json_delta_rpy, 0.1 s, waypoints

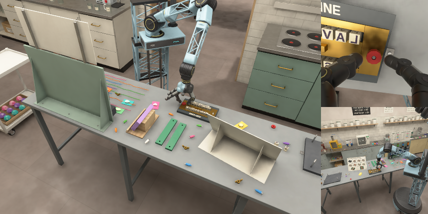R 681 26 54, -1 -2 -100, -60 -80 2, 37, tips 0 -33 176, 30 125 157, 0 28 178, -30 125 156. Base. Camera 1905 -543 1192, -71 23 -66, 31 95 -1

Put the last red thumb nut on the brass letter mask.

{"arm": {"position": {"x": -0.8, "y": 0.0, "z": 28.6}, "rotation": {"roll": -0.2, "pitch": 0.3, "yaw": 0.1}, "grip": 0.22, "thumb": {"thumb_x": 0.0, "thumb_y": 2.2, "thumb_z": -0.7}, "index": {"index_x": 0.0, "index_y": 0.4, "index_z": -0.4}, "middle": {"middle_x": 0.0, "middle_y": -0.2, "middle_z": -0.3}, "ring": {"ring_x": 0.0, "ring_y": 0.2, "ring_z": -0.5}}}
